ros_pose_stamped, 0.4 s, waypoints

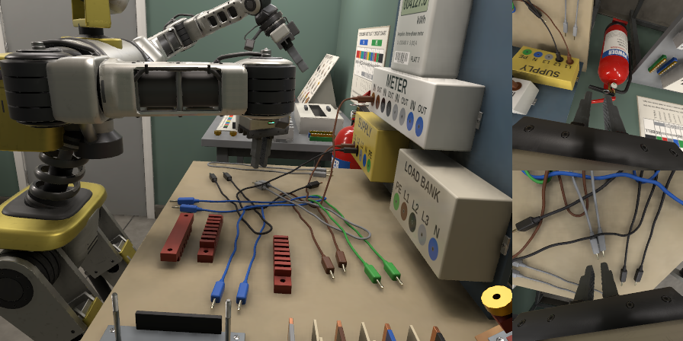R 363 119 55, -7 12 -99, -84 -54 0, 13. L 483 326 266, 64 -5 -77, 8 100 0, 21. Base. Camera 306 -764 334, 5 95 -32, 100 -4 4
right_pose: {position: {x: 0.3633, y: 0.1190, z: 0.0554}, orientation: {x: -0.874, y: 0.481, z: 0.061, w: 0.033}}
right_gripper: {position: 0.0131}
left_pose: {position: {x: 0.4831, y: 0.3256, z: 0.2657}, orientation: {x: 0.039, y: 0.940, z: -0.012, w: 0.340}}
left_gripper: {position: 0.0208}
base: {forward: 0.0000, left: 0.0000, turn_left: 0.000}

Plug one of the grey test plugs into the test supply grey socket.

right_pose: {position: {x: 0.3655, y: 0.1212, z: 0.0142}, orientation: {x: -0.864, y: 0.499, z: 0.060, w: 0.033}}
base: {forward: 0.0001, left: -0.0001, turn_left: 0.000}
